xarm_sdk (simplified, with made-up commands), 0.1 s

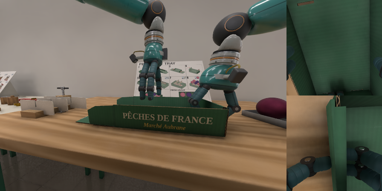R 477 -108 18, -1 14 -99, -2 99 14, 6, tips 0 -11 129, 12 12 130, -12 12 130. L 491 53 89, -2 -2 -100, 98 -19 -2, 118, tips 0 68 146, 12 -66 147, -12 -67 147. Base. Camera 179 20 117, 97 21 -12, 21 -98 0
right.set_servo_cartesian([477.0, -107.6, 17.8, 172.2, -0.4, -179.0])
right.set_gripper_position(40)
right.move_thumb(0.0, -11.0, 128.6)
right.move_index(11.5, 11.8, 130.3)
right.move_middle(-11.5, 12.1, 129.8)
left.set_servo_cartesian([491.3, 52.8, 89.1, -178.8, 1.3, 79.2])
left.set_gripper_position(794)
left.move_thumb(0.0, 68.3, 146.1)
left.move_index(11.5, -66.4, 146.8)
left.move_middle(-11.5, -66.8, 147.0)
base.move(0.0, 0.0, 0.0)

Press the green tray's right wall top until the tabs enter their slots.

right.set_servo_cartesian([477.1, -107.6, 17.9, 172.2, -0.4, -178.9])
right.set_gripper_position(2)
right.move_thumb(0.0, -6.0, 125.6)
right.move_index(11.5, 8.8, 128.0)
right.move_middle(-11.5, 9.1, 129.8)
left.set_servo_cartesian([499.1, 43.2, 93.1, -177.6, 3.1, 64.3])
left.set_gripper_position(685)
left.move_thumb(0.0, 59.3, 146.1)
left.move_index(11.5, -54.4, 146.8)
left.move_middle(-11.5, -55.8, 147.0)
